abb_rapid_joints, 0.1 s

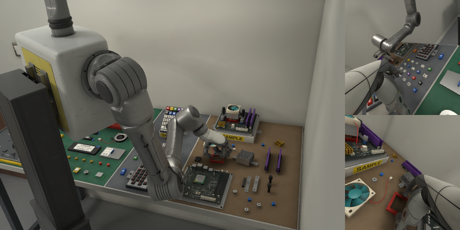R joints 9 8 -39 97 -27 -100 90, 515 -174 19, 1 -1 -100, 60 -80 2, 31, tips 14 18 125, 16 82 125, 7 47 76, -11 44 67. L joints 26 71 -63 139 58 -43 -12, 379 193 133, 0 0 -100, -14 99 0, 104, tips 9 10 133, 25 -112 135, 7 -113 135, -11 -113 131. Torso joints 906. Base. Camera -307 -903 880, 54 67 -51, 75 -66 -7
T_ROB_R: MoveAbsJ [8.6,8.5,-39.2,97.0,-26.5,-99.5,90.3], vmax, fine, tool0;
T_ROB_R: g_MoveTo 30.5;
T_ROB_R: Set_thumb [14.1,18.0,124.6];
T_ROB_R: Set_index [16.4,82.1,124.8];
T_ROB_R: Set_middle [7.0,47.4,75.5];
T_ROB_R: Set_ring [-10.7,44.5,67.4];
T_ROB_L: MoveAbsJ [26.2,71.5,-63.4,139.3,58.3,-42.5,-11.9], vmax, fine, tool0;
T_ROB_L: g_MoveTo 103.7;
T_ROB_L: Set_thumb [8.8,9.9,133.1];
T_ROB_L: Set_index [24.9,-112.5,134.8];
T_ROB_L: Set_middle [6.5,-112.6,135.3];
T_ROB_L: Set_ring [-11.3,-113.2,131.3];
Set_torso [906.4];
Set_base [0.0,0.0,0.0];

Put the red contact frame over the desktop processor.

T_ROB_R: MoveAbsJ [7.2,8.7,-39.1,101.8,-27.5,-102.9,88.6], vmax, fine, tool0;
T_ROB_R: g_MoveTo 15.8;
T_ROB_R: Set_thumb [14.1,25.0,123.6];
T_ROB_R: Set_index [17.4,75.1,122.8];
T_ROB_R: Set_middle [7.0,47.4,74.1];
T_ROB_R: Set_ring [-10.7,44.5,65.4];
T_ROB_L: MoveAbsJ [26.1,71.5,-63.4,139.4,58.2,-42.5,-11.9], vmax, fine, tool0;
Set_base [0.1,0.0,0.0];
